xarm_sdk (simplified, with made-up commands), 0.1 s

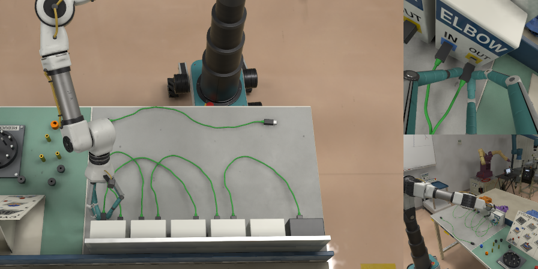R 662 -481 52, 58 -10 -81, -11 -99 5, 7, tips 0 -21 198, 4 3 200, -2 3 199. Base. Camera 1171 -298 1753, -40 8 -91, 11 99 4
arm.set_servo_cartesian([662.2, -481.4, 51.7, 176.7, -35.8, -4.6])
arm.set_gripper_position(34)
arm.move_thumb(0.0, -21.2, 197.6)
arm.move_index(4.5, 2.7, 199.9)
arm.move_middle(-2.1, 2.7, 198.6)
base.move(0.0, 0.0, 0.0)

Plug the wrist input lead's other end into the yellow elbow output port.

arm.set_servo_cartesian([672.4, -482.5, 52.0, 175.9, -35.9, -4.1])
arm.set_gripper_position(189)
arm.move_thumb(0.0, 4.6, 189.1)
arm.move_index(-31.6, -18.2, 177.8)
arm.move_middle(31.3, -18.1, 178.4)
base.move(0.0, -0.1, 0.0)
